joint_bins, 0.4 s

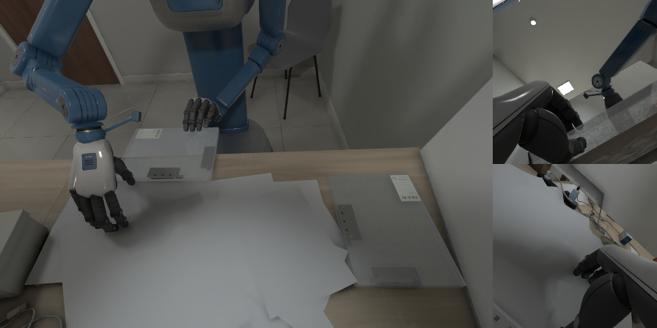R joints 36 41 -51 108 28 -73 46, 721 -198 773, -2 -1 -100, 99 10 -2, 123, tips 22 -5 177, 30 135 178, 5 143 178, -18 136 173, -39 135 152. L joints -27 6 -39 94 18 62 -36, 414 -59 760, 98 -16 -8, -7 1 -100, 14, tips 22 -49 176, 30 -83 178, 6 -84 177, -18 -83 173, -39 -82 155. Torso joints 370. Camera 1087 177 1358, -64 -4 -77, 0 100 -5

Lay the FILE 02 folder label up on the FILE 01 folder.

122 148 141 149 145 147 121 168 128 139 128 128 117 128 128 117 128 128 117 128 128 119 130 128 128 128 128 128 128 128 1 129 127 128 128 128 128 128 128 128 128 128 128 128 128 128 129
